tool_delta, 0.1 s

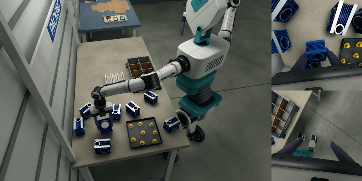R 409 710 1396, 0 100 0, 81 0 58, 128. L -206 973 679, 4 99 -14, 95 0 30, 75. Base. Camera 1038, -1 70 72, 100 1 0

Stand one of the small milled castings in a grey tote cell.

R500500500500500500500 L497500496500525500490 B500500500
